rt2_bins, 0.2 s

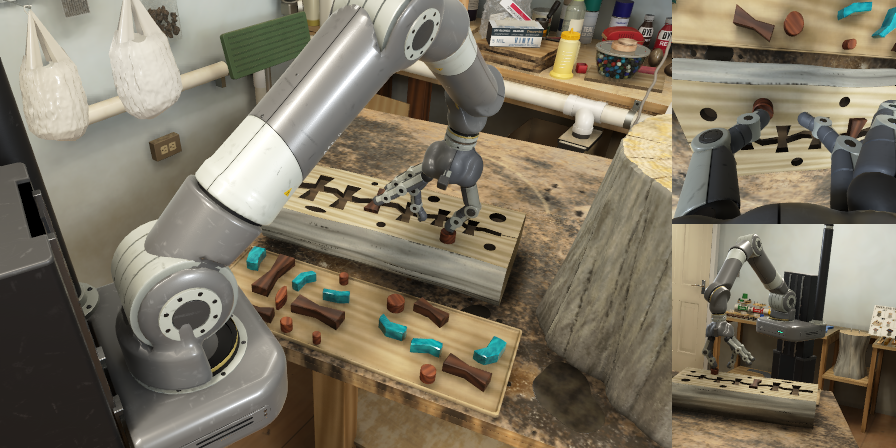R 636 186 161, -8 12 -99, -54 83 14, 38, tips 0 -32 176, 30 122 160, 0 30 179, -30 119 162. Base. Camera -34 -510 794, 43 70 -57, 85 -52 0

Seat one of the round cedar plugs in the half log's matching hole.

0 128 128 122 128 128 128 192 128 128 128 128 129 127 128 128 128 128 129 128 128 128 128
